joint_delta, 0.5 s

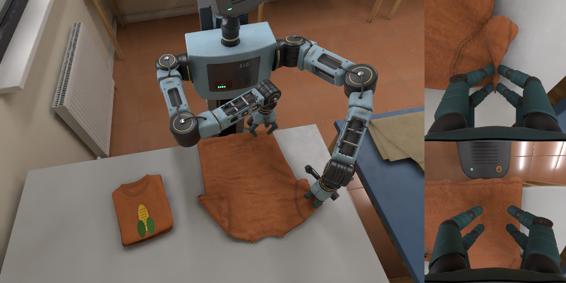R joints 86 -1 -87 111 87 -95 21, 262 90 887, 0 0 -100, 0 100 0, 40, tips 19 -28 131, 19 28 131, -19 28 131, -19 -28 131. L joints 102 36 -120 76 106 -71 -29, 558 230 825, -1 0 -100, -43 90 0, 0, tips 19 9 128, 19 -7 127, -19 -8 130, -19 8 129. Torso joints 615. Base. Camera 829 -141 1753, -53 2 -84, 14 99 -6

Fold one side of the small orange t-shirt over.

R498487496488495504501499t500501499i500498499m500498499r500502500 L496498503489500498481499t500480489i500530479m500535474r500465475 B500500500
